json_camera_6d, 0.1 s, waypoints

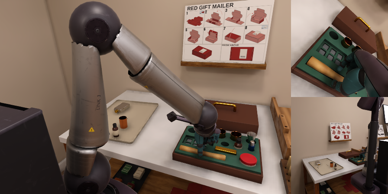R 210 195 704, 6 92 39, 44 -38 81, 14, tips 16 27 124, 16 67 125, 7 44 63, -10 42 56, -22 42 51. Base. Camera 521, -7 -92 -39
{"arm": {"position": [0.210, 0.195, 0.704], "rotation": [-0.894, -0.122, 0.432, 0.444, -0.379, 0.812], "gripper": 0.014, "thumb": [0.016, 0.027, 0.124], "index": [0.016, 0.067, 0.125], "middle": [0.007, 0.044, 0.063], "ring": [-0.010, 0.042, 0.056], "little": [-0.022, 0.042, 0.051]}, "base": [0.000, 0.000, 0.000]}

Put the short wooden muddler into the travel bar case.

{"arm": {"position": [0.210, 0.194, 0.704], "rotation": [-0.894, -0.122, 0.432, 0.444, -0.379, 0.812], "gripper": 0.019, "thumb": [0.015, 0.023, 0.124], "index": [0.015, 0.070, 0.125], "middle": [0.006, 0.043, 0.072], "ring": [-0.009, 0.040, 0.062], "little": [-0.022, 0.041, 0.055]}, "base": [0.000, 0.000, 0.000]}
